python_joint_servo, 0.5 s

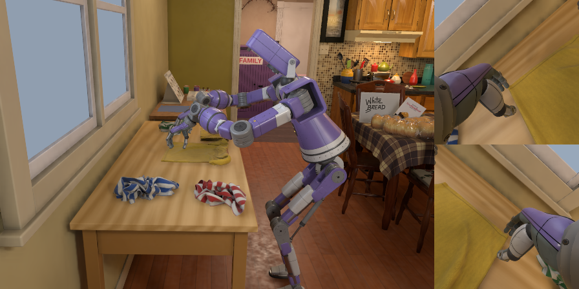R joints 86 47 -55 92 48 -65 33, 630 -232 887, 4 1 -100, 99 11 4, 47, tips 15 16 124, 21 78 125, 4 78 125, -13 78 122. L joints 91 23 -61 86 36 -75 43, 641 50 888, 4 0 -100, -99 17 -4, 47, tips 15 -16 124, 21 -78 125, 4 -78 125, -12 -79 122. Torso joints 392. Base. Camera 486 1797 1450, -2 -95 -30, -100 2 2
right.servo_j([1.505, 0.829, -0.968, 1.606, 0.840, -1.137, 0.573])
right.gripper.move(0.047)
right.move_thumb(0.015, 0.016, 0.124)
right.move_index(0.021, 0.078, 0.125)
right.move_middle(0.004, 0.078, 0.125)
right.move_ring(-0.013, 0.078, 0.122)
left.servo_j([1.585, 0.407, -1.062, 1.501, 0.621, -1.301, 0.757])
left.gripper.move(0.047)
left.move_thumb(0.015, -0.016, 0.124)
left.move_index(0.021, -0.078, 0.125)
left.move_middle(0.004, -0.078, 0.125)
left.move_ring(-0.012, -0.079, 0.122)
torso.move(0.392)
base.move(0.000, 0.000, 0.000)

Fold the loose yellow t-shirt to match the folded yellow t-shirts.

right.servo_j([1.474, 0.655, -0.991, 1.326, 0.663, -1.036, 0.672])
right.move_index(0.021, 0.077, 0.126)
left.servo_j([1.574, 0.207, -1.087, 1.092, 0.489, -1.110, 0.784])
